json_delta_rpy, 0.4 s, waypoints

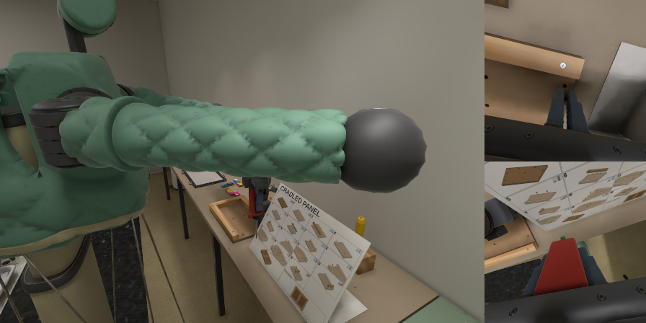R 525 -79 1048, -1 0 -100, 2 -100 0, 42. L 604 78 854, 0 0 -100, 15 -99 0, 6. Base. Camera 250 -824 1515, 27 89 -36, 95 -31 -3

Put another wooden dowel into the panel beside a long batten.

{"right": {"position": {"x": 0.2, "y": -0.2, "z": 0.8}, "rotation": {"roll": 0.1, "pitch": 0.0, "yaw": 0.0}, "grip": 0.29}, "left": {"position": {"x": 0.8, "y": 0.7, "z": -0.7}, "grip": 0.00}, "base": {"forward": 0.0, "left": 0.1, "turn_left": 0.0}}
